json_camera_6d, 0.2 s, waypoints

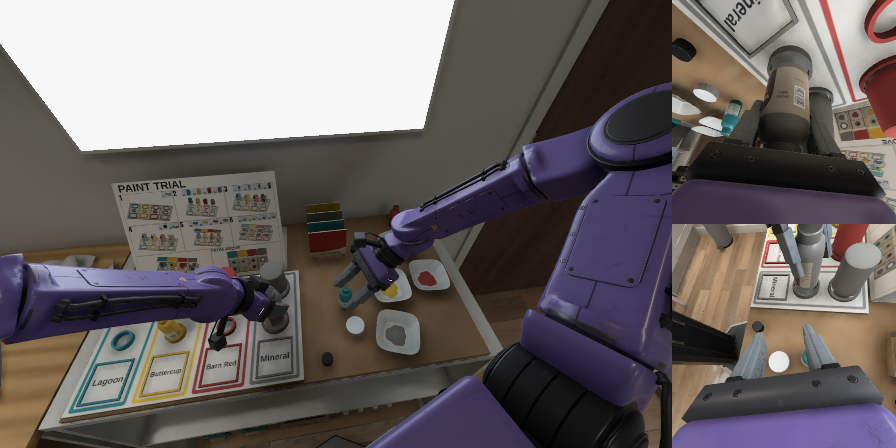R 23 159 601, -65 70 30, -39 -65 65, 52. L -152 186 628, 30 33 89, -80 -42 43, 58. Base. Camera 684, 0 -71 -70
{"right": {"position": [0.023, 0.159, 0.601], "rotation": [-0.651, -0.306, -0.695, -0.394, -0.645, 0.654], "gripper": 0.052}, "left": {"position": [-0.152, 0.186, 0.628], "rotation": [-0.520, 0.843, -0.139, -0.800, -0.423, 0.425], "gripper": 0.058}, "base": [0.000, 0.000, 0.000]}

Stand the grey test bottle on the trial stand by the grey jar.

{"right": {"position": [0.022, 0.160, 0.601], "rotation": [-0.650, -0.307, -0.695, -0.391, -0.649, 0.652], "gripper": 0.052}, "left": {"position": [-0.152, 0.186, 0.627], "rotation": [-0.519, 0.843, -0.140, -0.800, -0.422, 0.426], "gripper": 0.049}, "base": [0.000, 0.000, 0.000]}
